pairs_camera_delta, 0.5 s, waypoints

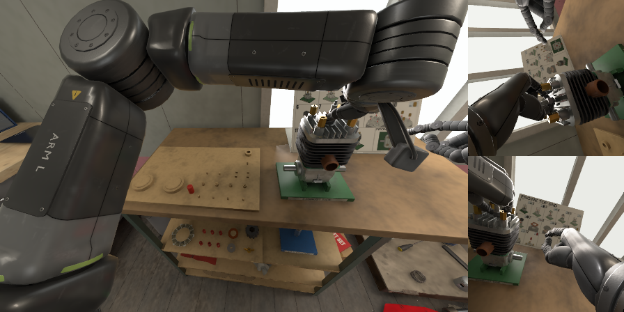R 375 7 308, -25 35 90, 27 -87 42, 0, tips 33 78 94, 29 110 121, 5 40 64, -10 38 59, -22 37 55. L 228 -91 360, -16 6 98, -96 23 -17, 2, tips 18 -35 124, 15 -59 126, 6 -45 62, -11 -42 56, -22 -42 51. Base. Head 25 30. Camera 410, -8 -77 -64

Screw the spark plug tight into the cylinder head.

R: position x=-1 y=+0 z=+0 rotation rx=+0.0 ry=+0.1 rz=-0.1 thumb thumb_x=+0 thumb_y=+1 thumb_z=+0 index index_x=+0 index_y=+0 index_z=+0 middle middle_x=+0 middle_y=+0 middle_z=+1 ring ring_x=+0 ring_y=-1 ring_z=+0 little little_x=+0 little_y=+0 little_z=+0 | L: position x=+0 y=+0 z=+1 rotation rx=+0.0 ry=+0.6 rz=+0.1 grip=+5 thumb thumb_x=+0 thumb_y=+3 thumb_z=+0 index index_x=+0 index_y=-4 index_z=+1 ring ring_x=+0 ring_y=+0 ring_z=+0 little little_x=+0 little_y=+1 little_z=+1 | base forward=+0 left=+0 turn_left=+0.0 | head pan=-1.0 tilt=+0.0
